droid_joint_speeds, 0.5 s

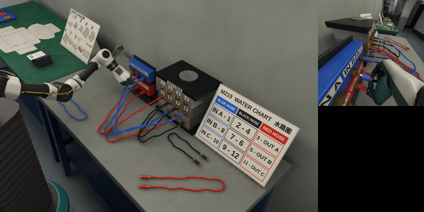R joints 50 20 53 -32 -90 116, 583 -553 988, 42 -28 -86, -55 -84 0, 0, tips 17 36 106, 19 55 108, 7 45 63, -10 43 56, -22 42 51. Torso joints 363. Base. Camera -730 -1202 2010, 73 27 -64, 35 -94 1

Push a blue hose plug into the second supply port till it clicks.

[-0.02, -0.01, 0.08, 0.00, -0.06, -0.03, 1.00, 0.000, 0.000, 0.000, 0.000, 0.000, 0.000, 0.000, 0.000, 0.000, 0.000, 0.000, 0.000, 0.000, 0.000, 0.000, 0.000, 0.000, 0.000, 0.000]
